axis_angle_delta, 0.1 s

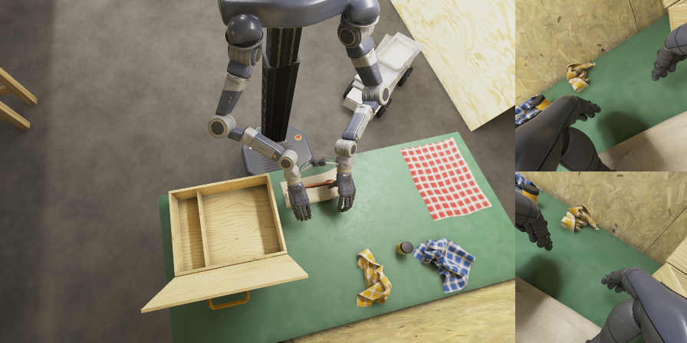R 582 -80 889, 18 16 -97, 98 0 18, 96, tips 15 -12 123, 21 106 124, 4 106 125, -13 106 121, -28 104 102. L 585 63 890, 17 -16 -97, -98 0 -17, 96, tips 15 13 123, 21 -106 124, 4 -106 126, -13 -107 122, -28 -103 103. Base. Camera 859 -351 2060, -38 9 -92, 24 97 0

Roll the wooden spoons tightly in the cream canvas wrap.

right gripper: 9.6; thumb: 0.0 0.0 0.0; index: 0.0 0.0 0.0; middle: 0.0 0.0 0.0; ring: 0.0 0.0 0.0; little: 0.0 0.0 0.0
left position: -0.4 0.0 -0.1; thumb: 0.0 0.0 0.0; index: 0.0 0.0 0.0; middle: 0.0 0.0 0.0; ring: 0.0 0.0 -0.1; little: 0.0 -0.2 -0.1
base: 0.0 0.0 0.0
